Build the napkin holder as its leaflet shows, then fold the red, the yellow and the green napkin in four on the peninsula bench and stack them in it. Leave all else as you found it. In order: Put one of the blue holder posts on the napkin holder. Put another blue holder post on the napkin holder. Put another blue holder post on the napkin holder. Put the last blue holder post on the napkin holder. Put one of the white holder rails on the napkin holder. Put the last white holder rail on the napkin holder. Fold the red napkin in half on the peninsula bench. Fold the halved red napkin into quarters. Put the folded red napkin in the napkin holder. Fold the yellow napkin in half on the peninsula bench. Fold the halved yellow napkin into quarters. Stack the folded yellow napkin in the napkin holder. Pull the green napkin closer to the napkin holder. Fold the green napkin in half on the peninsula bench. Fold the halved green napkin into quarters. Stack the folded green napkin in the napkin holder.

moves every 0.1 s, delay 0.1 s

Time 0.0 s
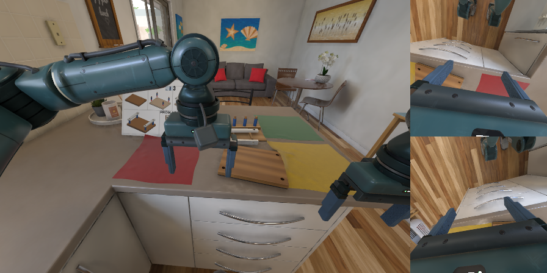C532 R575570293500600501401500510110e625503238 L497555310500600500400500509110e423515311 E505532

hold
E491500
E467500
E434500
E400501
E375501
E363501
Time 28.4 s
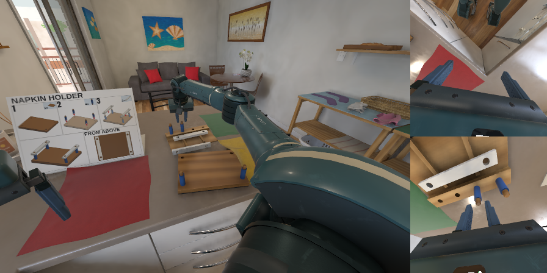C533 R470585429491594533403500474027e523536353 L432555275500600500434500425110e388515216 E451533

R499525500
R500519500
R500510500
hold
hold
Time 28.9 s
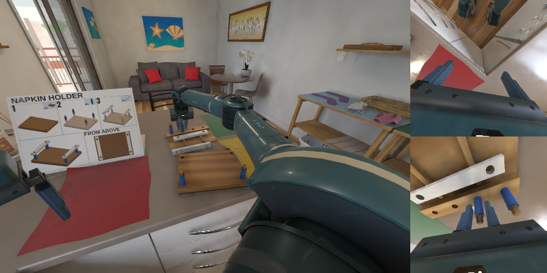C533 R470593429491594533403500474027e523540353 L432555275500600500434500425110e388515216 E451533

R500500500500500500473
hold
hold
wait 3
R500498500
R500488500
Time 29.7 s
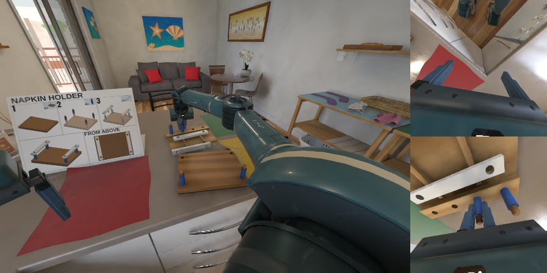C533 R470593429491594533403500474016e523540353 L432555275500600500434500425110e388515216 E451533

R501477499
R509471493500503500500
R518473486500506500500
R531483477500511500500
R539494470499514500500
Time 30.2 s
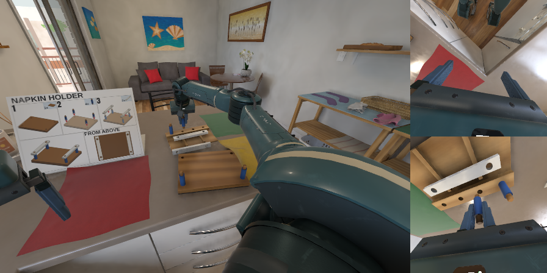C533 R475582425493594534402500480016e535535353 L432555275500600500434500425110e388515216 E451533

R543499467499516500500
R544500466499516500500
R544500466499516500500
R544500466499516499500
R544500466500516499500
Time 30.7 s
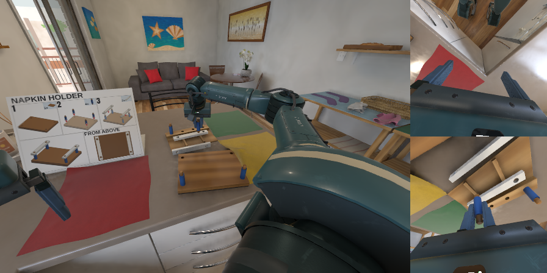C533 R497581407502594534400499508016e561536348 L432555275500600500434500425110e388515216 E451533

R544501466500516500500
R544501466499516500500
R544501466499516500500
R542501467499517500500
R538503470499516500500
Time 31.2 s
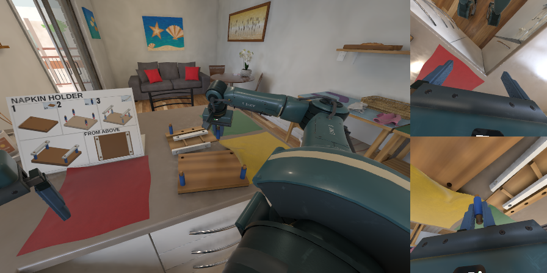C533 R520581389512594533407499536016e581538336 L432555275500600500434500425110e388515216 E451533

R526509480499510499500e519505484
R513514490e510506491 Le500502500
R504512497
R500506500
hold
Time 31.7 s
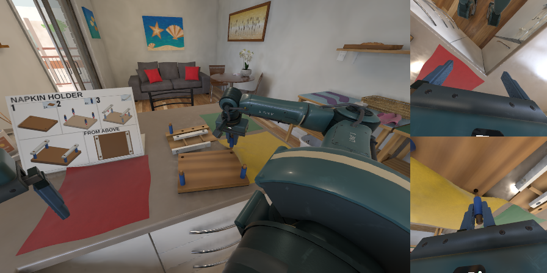C533 R529585381516594530412500547016e587539331 L432554275500600500434500425110e388515216 E451533

hold
R500500500
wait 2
R502505500
R503510500
R502511500
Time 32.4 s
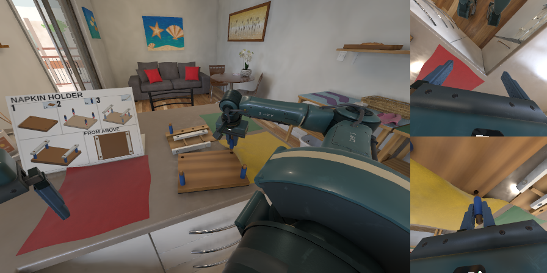C533 R530588381517594530412501547016e587539331 L432554275500600500434500425110e388515216 E451533

R501509500
R500508500
R500508500
R500510500
R500514500
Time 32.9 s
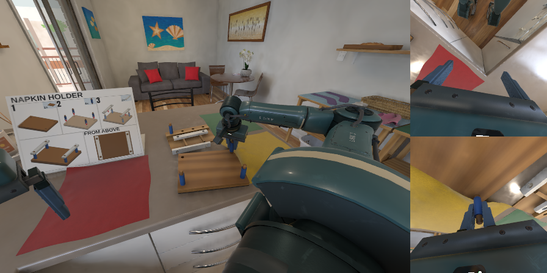C533 R530592382516594531412500547016e587539331 L432554275500600500434500425110e388515216 E451533

R500518500
R500520500
R501516500
R501514500
R501508500
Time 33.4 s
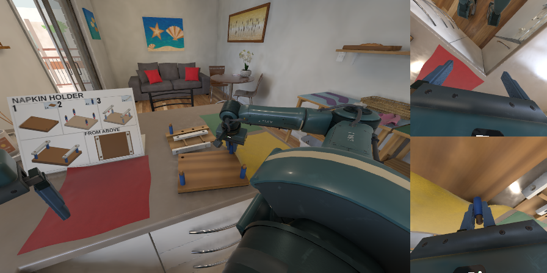C532 R530594382516594531412500547016e587539332 L432554275500600501434501425110e388515217 E451533

R500502500
R500501500
hold
hold
hold
R500501500500500500521
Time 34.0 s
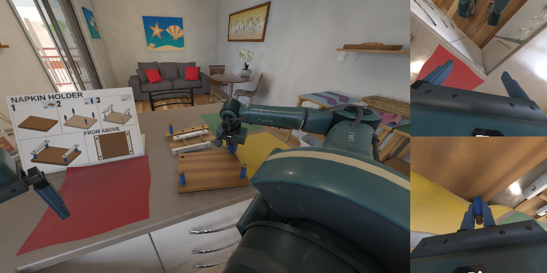C533 R530594382516594530412500547016e587539331 L432554275500600500434500425110e388515216 E451533

hold
R500500500
hold
hold
hold
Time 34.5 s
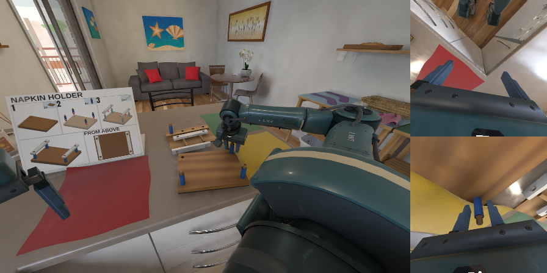C533 R530594382516594530412500547037e587539331 L432554275500600500434500425110e388515216 E451533

R500498500
R500488500
R500476500500500500503
R495464503
R489460507500499500500
R475473514500492500500
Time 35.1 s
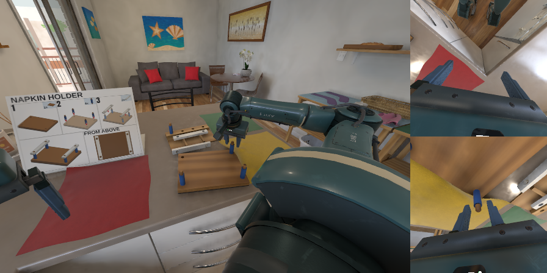C533 R528583382516594530412500547037e585538333 L432554275500600500434500425110e388515216 E451533

R462489521500486500500
R454499525500483500500e465493525
R453501526500484500500e464491523 Le500498500
R453501526500484500500
R453501526501484500500
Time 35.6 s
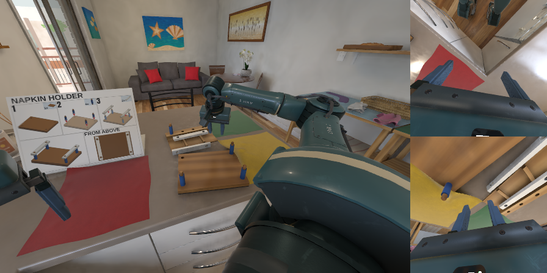C533 R508578394508594533403500524040e568535345 L432555275500600500434500425110e388515216 E451533

R453502526500484500500
R453501526500485500500
R452501525500485501500
R452501525501484501500
R453501526501484501500e454496507
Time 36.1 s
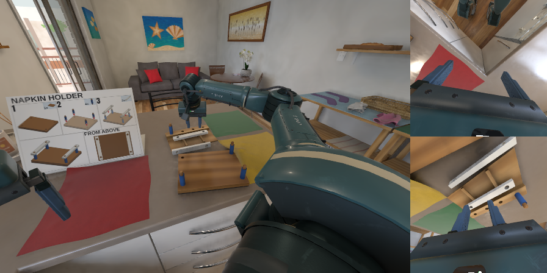C533 R483578408499594533400500495040e546534352 L432555275500600500434500425110e388515216 E451533

R453501526501484500500e450496504
R454501525501485500500
R457501523500486500500
R467501518500489501500
R479501512501493501500
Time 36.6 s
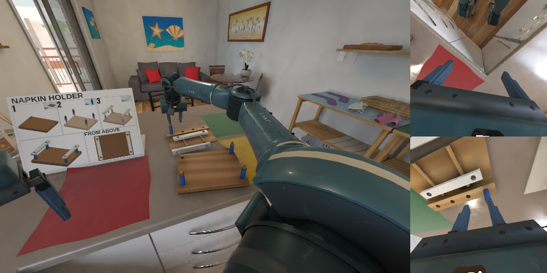C533 R460579420490594532405500469040e518533352 L432555275500600500434500425110e388515216 E451533

R491500507
R497500502501499500500
hold
hold
R501500501
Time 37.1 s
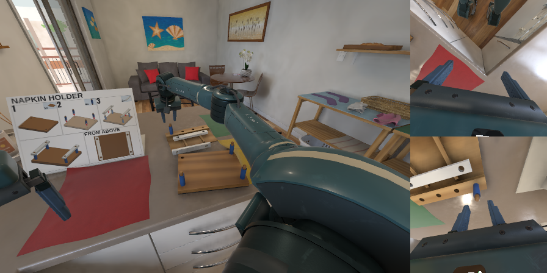C533 R456579422488594532407500464040e514533351 L432555275500600500434500425110e388515216 E451533

hold
hold
hold
R500509500500500500486
R500518500
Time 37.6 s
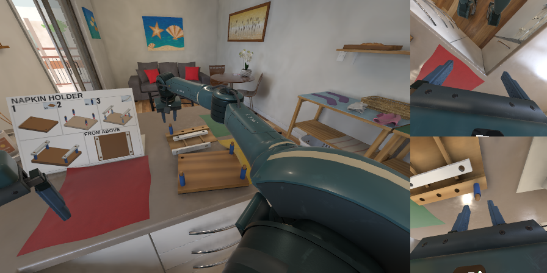C533 R456580423488594532406500465037e515534351 L432555275500600500434500425110e388515216 E451533

R501526500
R500527500
R500525500
R499519500500500500473
R500510500
